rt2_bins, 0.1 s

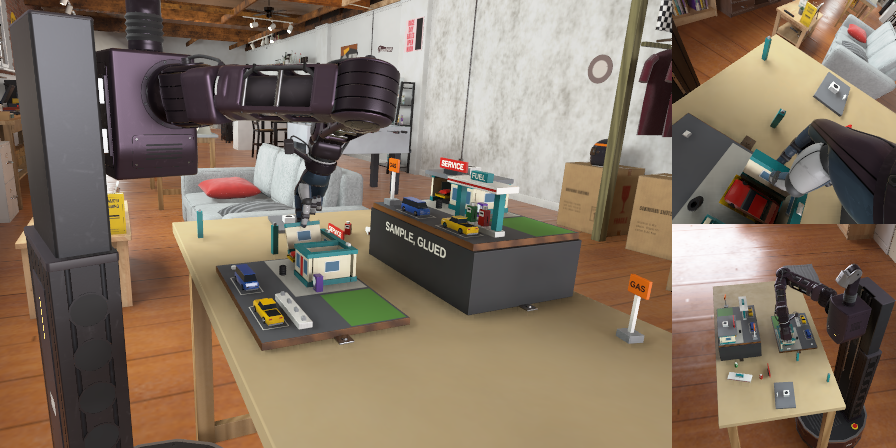R 294 -168 941, -27 -26 -93, 29 90 -34, 2, tips 13 28 104, 13 47 106, 5 37 53, -8 36 47, -18 36 43. Base. Camera -261 -965 1187, 61 75 -25, 78 -62 3

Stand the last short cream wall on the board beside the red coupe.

0 127 128 128 139 125 128 255 128 128 128 128 128 128 128 128 128 128 128 128 128 128 128 128 128 128
